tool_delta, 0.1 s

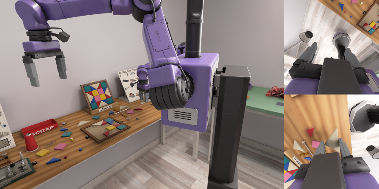R -7 453 1185, 1 100 1, 62 0 -78, 47. L -318 127 568, 0 100 0, 45 0 90, 94. Base. Camera 577, -2 33 94, 100 5 0

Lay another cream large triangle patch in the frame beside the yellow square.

R427516500499499497494 L500500500500500500500 B500500500
